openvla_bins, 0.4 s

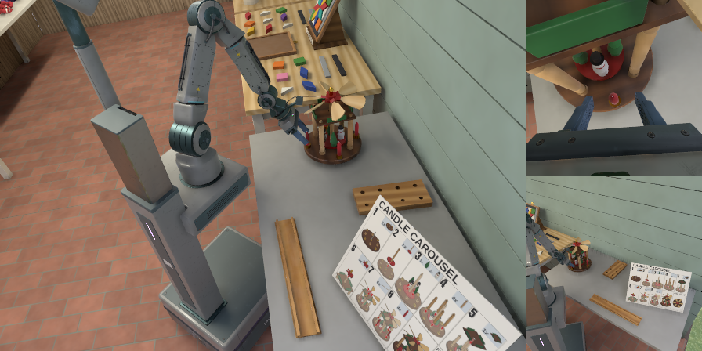R 165 -156 1530, 67 59 46, -12 69 -71, 64. Base. Camera 1027, -14 -73 -67

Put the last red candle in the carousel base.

114 117 119 128 128 128 148 128 128 128
